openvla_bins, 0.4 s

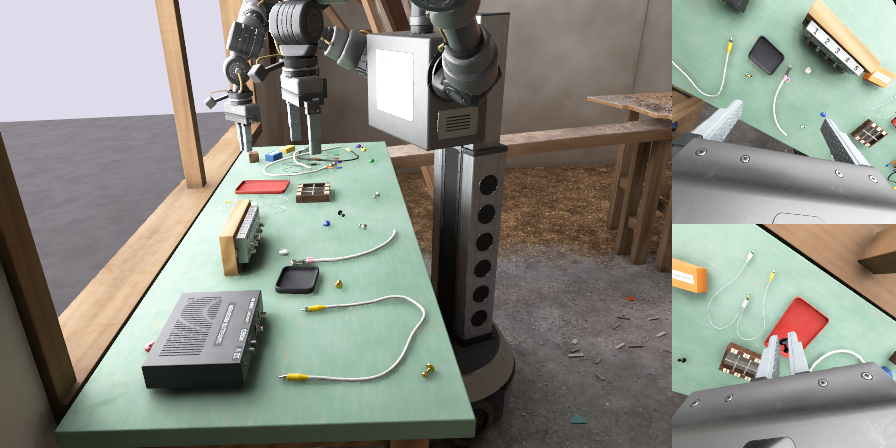R -253 -217 1437, 4 92 39, -66 -27 70, 13. L -59 -158 972, 5 92 39, -36 -35 87, 110. Base. Camera 1294, -5 -92 -39

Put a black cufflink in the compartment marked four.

167 146 117 126 90 111 0 128 128 128 128 128 128 255 128 128 128
